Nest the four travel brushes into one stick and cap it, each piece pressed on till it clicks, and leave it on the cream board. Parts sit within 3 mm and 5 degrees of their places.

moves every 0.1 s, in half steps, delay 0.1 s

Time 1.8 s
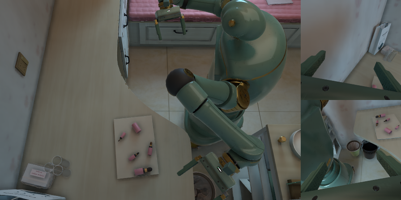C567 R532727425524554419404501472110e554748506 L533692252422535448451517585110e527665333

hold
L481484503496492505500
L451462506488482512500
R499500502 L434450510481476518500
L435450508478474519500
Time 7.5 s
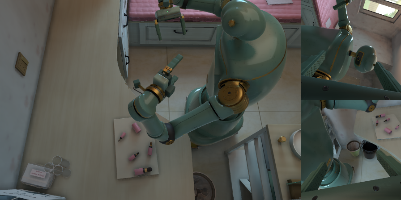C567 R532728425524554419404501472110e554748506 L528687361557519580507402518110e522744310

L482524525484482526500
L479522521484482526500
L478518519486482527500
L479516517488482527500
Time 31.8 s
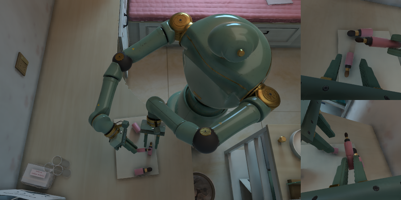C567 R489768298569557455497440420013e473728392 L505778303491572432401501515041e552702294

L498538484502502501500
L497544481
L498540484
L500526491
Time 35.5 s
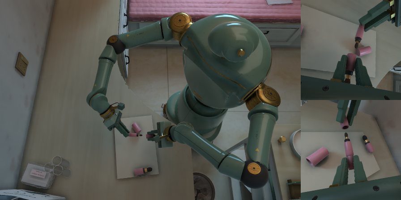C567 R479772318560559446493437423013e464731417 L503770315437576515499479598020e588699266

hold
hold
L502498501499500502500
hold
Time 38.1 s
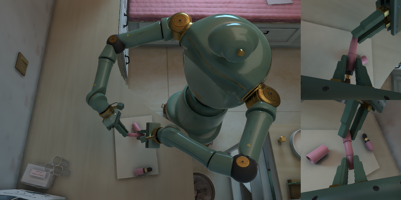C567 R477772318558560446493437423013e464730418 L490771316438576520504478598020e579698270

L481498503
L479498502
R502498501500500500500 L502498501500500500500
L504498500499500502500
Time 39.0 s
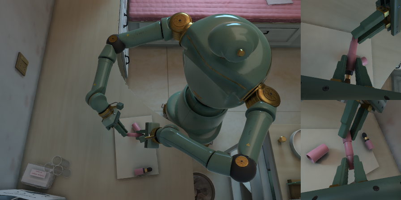C567 R477772318558561445492437423013e464730418 L490771316438576520505479598020e579698270

L503498499
L504498500501500503500
L506498501
L504498500500498500500
hold
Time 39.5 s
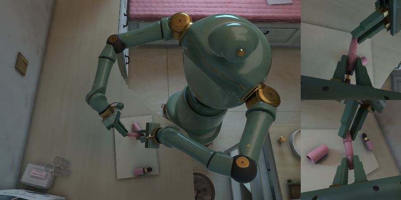C567 R477772318558560446493437423013e464730418 L490771316437575520505478597020e580699270

hold
R497500501 L503498499500500500512
hold
R497500501
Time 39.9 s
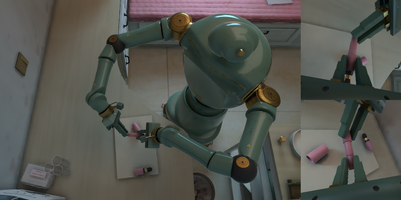C567 R477772318558560445492437423013e464730418 L490771316437575520505478597032e580699270

hold
L503498499
L510492493
L517484481498498499500
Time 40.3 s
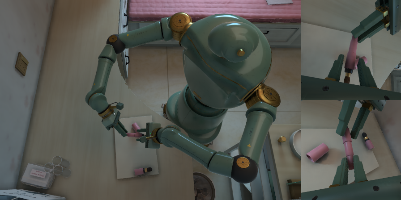C567 R477773318558561445492437423013e464730418 L491770316437575520505478597032e581698269

L521482463496496500500
L521486448495492502516
R500498500503504499500 L519494429489488504500e540494483
R499494497506510496500 L515502419486486507500e538502484
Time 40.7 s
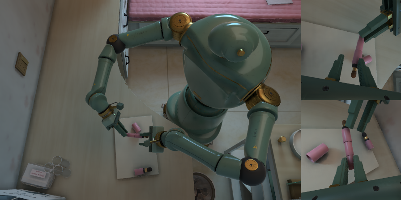C567 R477773318558561445492437422013e464730418 L495767307436575515501482598048e589696266

R497492497509514495500 L507514416486484507500e531512485
R494492495509516495500 L504522414484482506500e524522487
R494492493510518493500 L498530418484482506500e513526491
R496492494510518493500 L493534427486484507500e506534492
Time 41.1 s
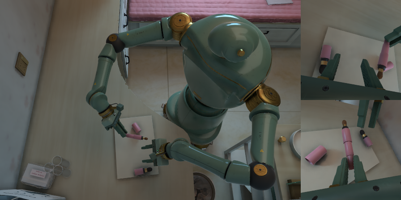C567 R475771317553563443482443420013e463729418 L497771288432573498490493599048e594700264

R496492494509516495500 L491534441487486505500
R497496497508512497500 L492528459489488504500
R498494499 L494514480
hold
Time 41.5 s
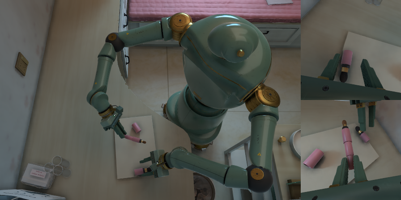C567 R475770316549565442471449419013e463727418 L495778277430570486481500598048e594706263

hold
hold
L491520500
L483540499
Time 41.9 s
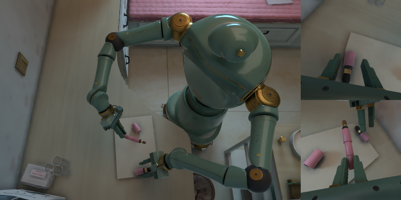C567 R475770316549565442471449419013e463727418 L495778277430570486480501598048e593708263

R500500500 L481546498499500502500
L483538499
L489524500
L496512500
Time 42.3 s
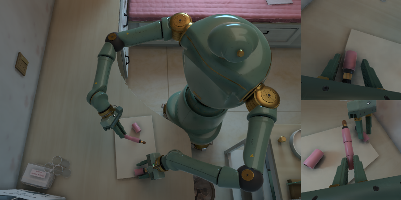C567 R474770316549565442471449419013e463727418 L491788276430570485481501598048e589715264

hold
L500500500
hold
L502500501500500500460
L502498501500500500460
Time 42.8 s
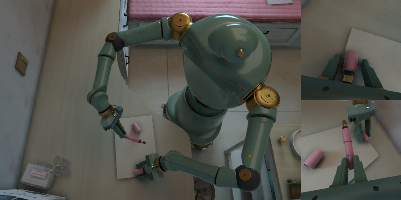C567 R474770316549565442471449419013e463727418 L491789276429569485481501598048e589715264

L502498501500500500461
R502498501500502500500
hold
hold
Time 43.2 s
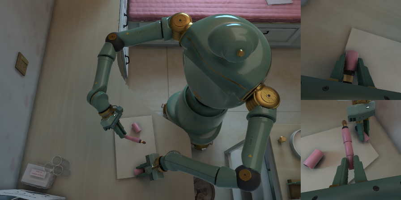C567 R475770316549565441471449419013e463727419 L491789276430569485481501598026e589715264

hold
R496498505502504496500 L503484503500502500500e500482500
R491496505505508494500 L506470505503504499500e504466500
R492492503509512491500 L511454509503512497500e515458496
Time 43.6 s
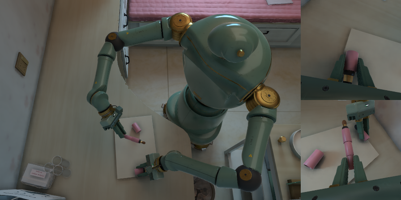C567 R473770316549565441467451419013e463727419 L491786276429570487482500598026e590712264

R497490497509514491500 L514444513507520494500e522452495
R500494491508512493500 L519438517510526492500e525436498
R503494488504506495500 L522434523512532492500e523434502
R505494494 L525434527512532492500e529458498
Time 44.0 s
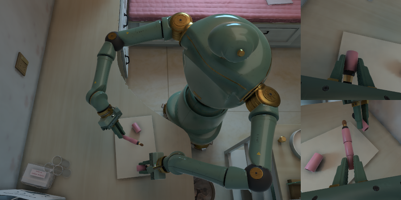C567 R473769315548565441458458419013e463726417 L495774280432573504500494600026e595700263

R503496497500502500500 L527438532512532492500e536486492
L532446541514534493500e533504491
L537460550514536493500e528512491
L533482554514534493500e514520493
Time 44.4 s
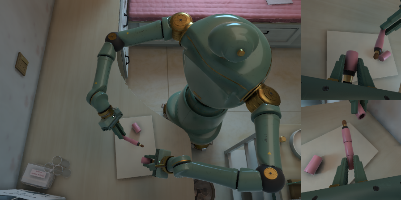C567 R474768314547565441458458420013e463725417 L501763288439575526523484596026e602699262

L526502555512532492500
L512514547510524493500
L501516536508518497500
L498510519
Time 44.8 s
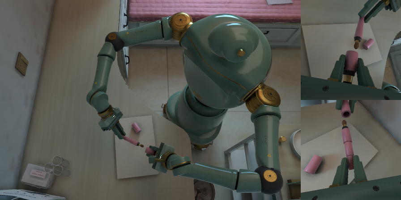C567 R473769314547565441458458420013e463725417 L504764298449575542539476589026e600704261

hold
hold
hold
L498500504
L493502506
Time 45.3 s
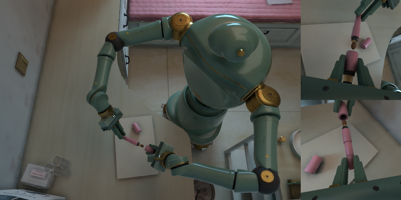C567 R473768314547565441458458420013e463725417 L503765298449574543540476588026e599705261

L487502509
L484500510
L480500511
L479502512
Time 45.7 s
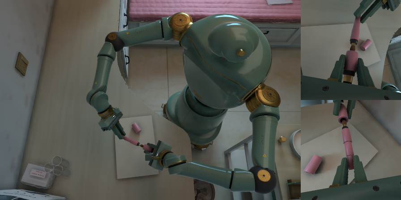C567 R473768314547565441458458420013e463725417 L500766300449574543540476588026e595705262

L482502511
L489498506
L495498502
L499498502
